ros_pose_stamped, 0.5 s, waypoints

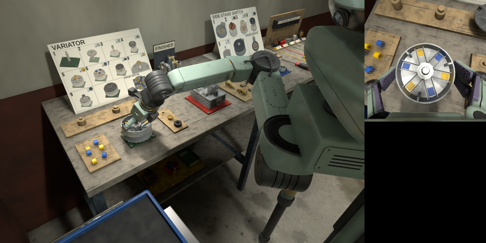R 682 -222 903, 45 -24 -86, -47 -88 0, 112. Base. Camera 405 413 1449, 13 -78 -62, -98 -18 2
pose: {position: {x: 0.6823, y: -0.2221, z: 0.9026}, orientation: {x: 0.935, y: -0.236, z: 0.258, w: 0.064}}
gripper: {position: 0.1116}
base: {forward: 0.0000, left: 0.0000, turn_left: 0.000}

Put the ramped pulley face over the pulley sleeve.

pose: {position: {x: 0.6827, y: -0.2221, z: 0.9028}, orientation: {x: 0.935, y: -0.233, z: 0.258, w: 0.064}}
gripper: {position: 0.1200}
base: {forward: -0.0001, left: -0.0001, turn_left: 0.000}
